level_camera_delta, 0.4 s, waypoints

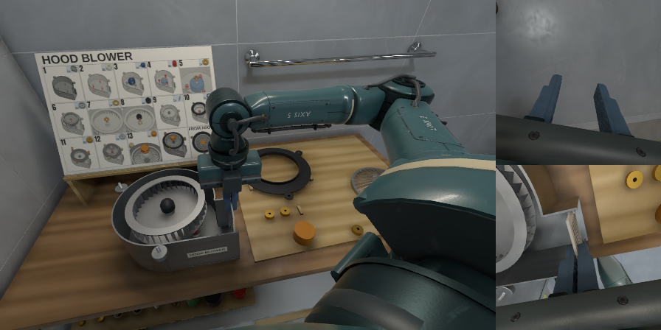R -36 366 310, -2 100 -2, 98 2 19, 2. L -179 917 -458, 34 90 -27, 2 -29 -96, 41. Base. Head -40 40. Camera 1313, 0 64 77, 100 0 0

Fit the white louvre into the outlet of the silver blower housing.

R500506500500500500499 B500500500
